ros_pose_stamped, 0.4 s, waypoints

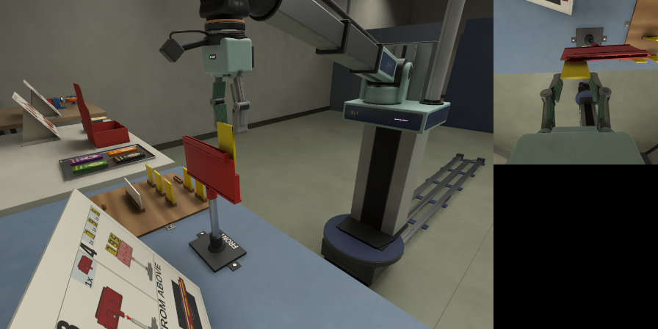R 1028 170 311, 0 0 -100, 0 -100 0, 47. Camera 1286 540 419, -57 -72 -39, -78 63 -3
pose: {position: {x: 1.0278, y: 0.1703, z: 0.3111}, orientation: {x: 1.000, y: 0.001, z: 0.001, w: 0.000}}
gripper: {position: 0.0467}

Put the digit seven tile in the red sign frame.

pose: {position: {x: 1.0326, y: 0.1705, z: 0.2996}, orientation: {x: 1.000, y: 0.005, z: 0.000, w: 0.004}}
gripper: {position: 0.0370}
